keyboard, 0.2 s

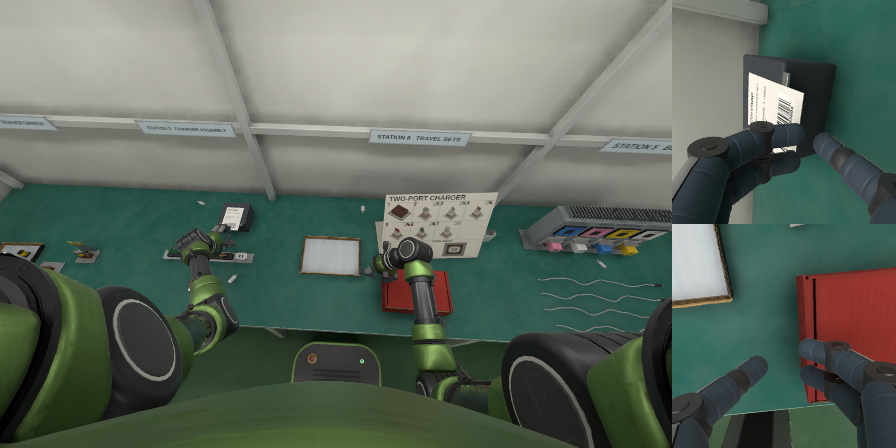R 159 878 293, 3 100 0, 100 -3 -6, 24, tips 0 -21 146, 12 20 146, -12 20 147. L -455 917 508, 5 54 84, -3 84 -54, 9, tips 0 32 146, 12 5 136, -12 6 137. Base. Camera 1014, 0 86 51, 100 0 0

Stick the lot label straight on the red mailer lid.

L> f4 w12 x1
